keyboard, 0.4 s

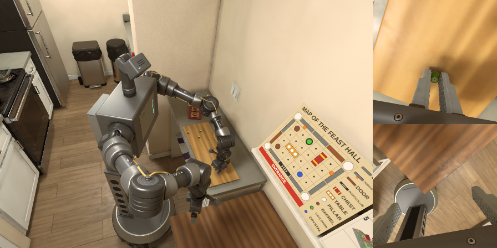R 85 956 448, 0 100 0, -19 0 -98, 110. L 263 1181 807, 0 100 0, 85 0 52, 14. Base. Camera 1217, 3 69 72, 100 -4 0

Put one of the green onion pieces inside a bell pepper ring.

L> x3
